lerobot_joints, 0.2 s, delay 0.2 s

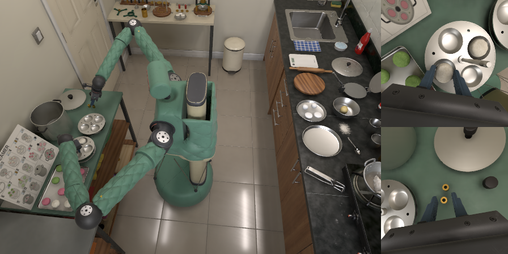R joints 122 52 -125 131 -110 57 69, 679 -187 836, 48 13 -87, 26 -97 0, 34. L joints 112 65 -109 127 94 -70 15, 641 266 853, 19 -19 -96, -72 -69 0, 42. Torso joints 453. Base. Camera -199 1069 2274, 7 -60 -80, -100 -9 -2
{"right_j1.pos": 122.5, "right_j2.pos": 52.2, "right_j3.pos": -125.1, "right_j4.pos": 130.8, "right_j5.pos": -110.4, "right_j6.pos": 57.3, "right_j7.pos": 69.5, "right_grip.pos": 31, "left_j1.pos": 112.5, "left_j2.pos": 65.4, "left_j3.pos": -108.9, "left_j4.pos": 127.3, "left_j5.pos": 93.6, "left_j6.pos": -70.3, "left_j7.pos": 14.9, "left_grip.pos": 38, "t1.pos": 452.6, "forward.pos": 0.0, "left.pos": 0.0, "turn_left.pos": 0.0}

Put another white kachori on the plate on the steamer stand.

{"right_j1.pos": 122.5, "right_j2.pos": 52.2, "right_j3.pos": -125.1, "right_j4.pos": 130.8, "right_j5.pos": -110.4, "right_j6.pos": 57.3, "right_j7.pos": 69.5, "right_grip.pos": 31, "left_j1.pos": 111.9, "left_j2.pos": 65.4, "left_j3.pos": -109.1, "left_j4.pos": 127.4, "left_j5.pos": 93.1, "left_j6.pos": -69.9, "left_j7.pos": 14.9, "left_grip.pos": 38, "t1.pos": 452.6, "forward.pos": 0.0, "left.pos": 0.0, "turn_left.pos": 0.0}
